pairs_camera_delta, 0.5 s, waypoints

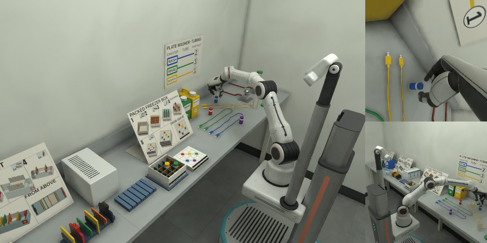R 269 -215 2107, 24 60 76, -79 -34 51, 24, tips 21 34 176, 22 97 178, 9 61 105, -14 57 94, -30 56 84. Base. Camera 945, 4 -86 -50

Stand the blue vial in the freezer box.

position x=-1 y=+14 z=+9 grip=-6 thumb thumb_x=+0 thumb_y=+5 thumb_z=+0 index index_x=+0 index_y=-4 index_z=+0 middle middle_x=+0 middle_y=+1 middle_z=-1 ring ring_x=+0 ring_y=+0 ring_z=-1 little little_x=+0 little_y=+0 little_z=+0 | base forward=+0 left=+0 turn_left=+0.0
